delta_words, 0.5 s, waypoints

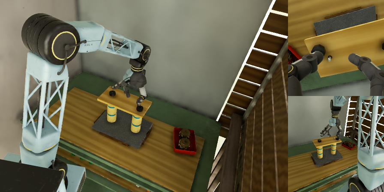R 33 760 898, -1 100 0, -75 0 66, 53, tips 0 -39 176, 30 122 159, 0 37 178, -30 122 159. Camera 1062, 8 64 77, 99 -12 0

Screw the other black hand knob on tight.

R right 27 down 1 near 19 tipaway 1 ccw 44 open 1t500500500i500503497m500500500r500504496
